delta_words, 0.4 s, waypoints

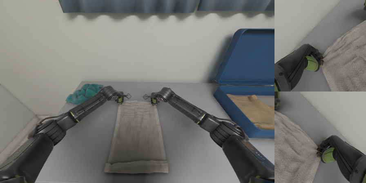R 121 567 490, -1 100 0, -11 -1 99, 2, tips 17 42 122, 22 58 125, 4 59 124, -13 54 122, -27 57 109. L -122 567 500, -1 100 0, -15 0 -99, 0, tips 17 -44 122, 21 -58 125, 4 -56 124, -12 -53 122, -27 -55 109. Base. Head 0 42. Camera 1343, 0 67 74, 100 0 0

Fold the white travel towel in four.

R up 37 away 3 tipaway 2 close 2t502521490i498485495m500495498r500500500l500499500 L left 2 up 38 near 4 tipaway 2 open 1t501480491i499514495m501505498r500501500l500500500
